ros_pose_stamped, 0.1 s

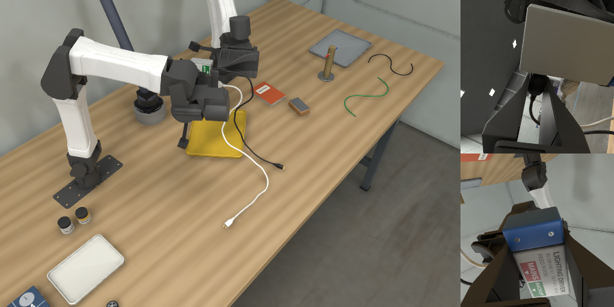R 242 -12 216, -49 83 -28, -87 -50 5, 55. L 271 34 280, 51 -81 28, 11 -25 -96, 19. Camera 793 -588 865, -41 53 -74, 79 62 0
right_pose: {position: {x: 0.2420, y: -0.0123, z: 0.2159}, orientation: {x: -0.684, y: 0.413, z: 0.529, w: 0.286}}
right_gripper: {position: 0.0548}
left_pose: {position: {x: 0.2713, y: 0.0341, z: 0.2801}, orientation: {x: -0.177, y: 0.575, z: -0.772, w: 0.206}}
left_gripper: {position: 0.0190}

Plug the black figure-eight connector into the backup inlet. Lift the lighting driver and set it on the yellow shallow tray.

right_pose: {position: {x: 0.2427, y: -0.0118, z: 0.2158}, orientation: {x: -0.683, y: 0.415, z: 0.529, w: 0.286}}
right_gripper: {position: 0.0448}
left_pose: {position: {x: 0.2697, y: 0.0332, z: 0.2799}, orientation: {x: -0.177, y: 0.576, z: -0.771, w: 0.205}}
left_gripper: {position: 0.0089}
